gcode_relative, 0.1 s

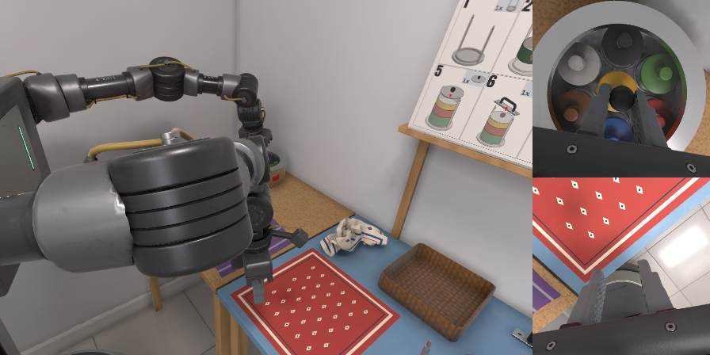R 542 -210 908, 9 -1 -100, -13 -99 0, 36. L 741 405 897, 28 27 -92, 70 -71 0, 25. Base. Camera 392 -632 1418, 30 82 -49, 95 -32 5

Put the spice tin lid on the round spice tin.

T2 G91 G1 X0.0 Y0.0 Z0.0 A0.0 B0.0 C0.0 S0.3
